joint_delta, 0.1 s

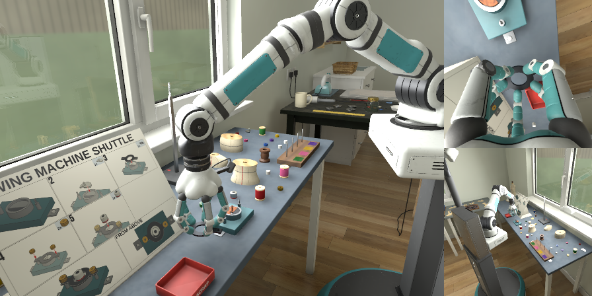R joints -31 53 72 0 55 -56, 622 344 72, -1 0 -100, 5 100 0, 44, tips 0 -25 145, 28 -10 146, 20 26 146, -19 26 146, -27 -10 146. Torso joints 637. Base. Camera 432 965 506, 20 -92 -35, -98 -20 -3

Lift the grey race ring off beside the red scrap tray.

R498529489503475530485t500503499i489504496m493491496r506492497l511505495 B500500500
